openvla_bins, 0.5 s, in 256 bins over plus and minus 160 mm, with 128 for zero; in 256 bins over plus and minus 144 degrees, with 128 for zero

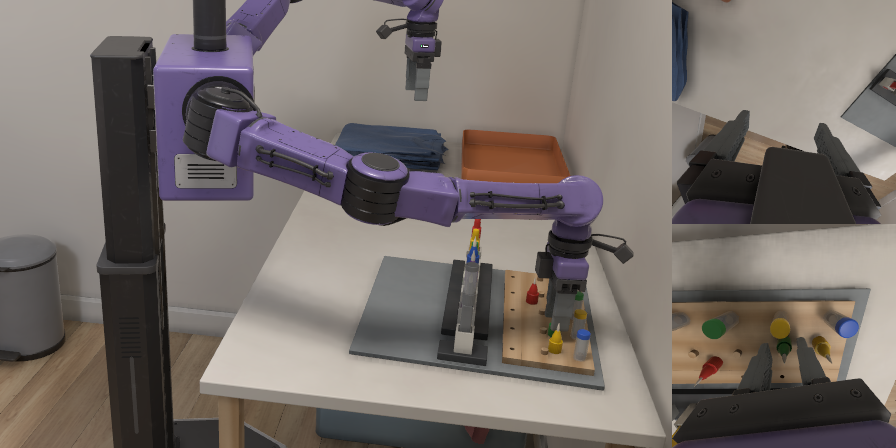R 376 158 1358, -4 92 38, -3 38 -92, 36. L 183 -305 1815, -4 92 38, 11 38 -92, 94. Base. Camera 1506, 4 -92 -38

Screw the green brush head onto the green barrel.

128 133 130 128 128 128 1 128 128 128 128 128 128 255 128 128 128
